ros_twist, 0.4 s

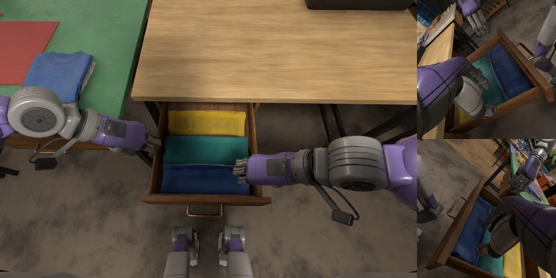R 243 -113 822, 11 4 -99, 9 100 5, 34, tips 15 23 124, 21 71 125, 4 71 125, -13 72 122. L 312 177 833, 5 1 -100, -6 100 0, 34, tips 15 -23 124, 21 -71 125, 4 -71 125, -12 -72 122. Base. Head 0 66. Camera 147 0 1286, 41 0 -91, 0 -100 0

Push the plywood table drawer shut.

right_twist: {linear: {x: -0.037, y: -0.004, z: -0.003}, angular: {x: 0.28, y: -0.09, z: -0.11}}
right_gripper: {position: 0.034}
right_thumb: {thumb_x: 0.000, thumb_y: 0.000, thumb_z: 0.000}
right_index: {index_x: 0.000, index_y: 0.000, index_z: 0.000}
right_middle: {middle_x: 0.000, middle_y: 0.000, middle_z: 0.000}
right_ring: {ring_x: 0.000, ring_y: 0.000, ring_z: 0.000}
left_twist: {linear: {x: 0.034, y: 0.057, z: 0.032}, angular: {x: -0.18, y: -0.02, z: 0.10}}
left_gripper: {position: 0.034}
left_thumb: {thumb_x: 0.000, thumb_y: 0.000, thumb_z: 0.000}
left_index: {index_x: 0.000, index_y: 0.000, index_z: 0.000}
left_middle: {middle_x: 0.000, middle_y: 0.000, middle_z: 0.000}
left_ring: {ring_x: 0.000, ring_y: 0.000, ring_z: 0.000}
cmd_vel: {linear: {x: 0.000, y: 0.000}, angular: {z: 0.000}}
head: {pan: 0.00, tilt: 0.00}
